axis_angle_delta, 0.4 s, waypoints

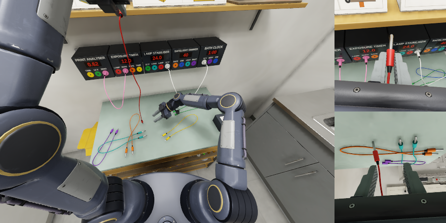R 524 87 104, -21 76 -62, -96 -27 -1, 42. L 543 156 671, 82 0 -57, 0 -100 0, 12. Base. Head 0 50. Camera 50 0 740, 64 0 -77, 0 -100 0

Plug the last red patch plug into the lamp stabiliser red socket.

right position: 0.0 0.0 0.0
left position: 0.0 -0.1 0.1; rotation: 0.20 -0.87 0.46 0.2; gripper: 0.0
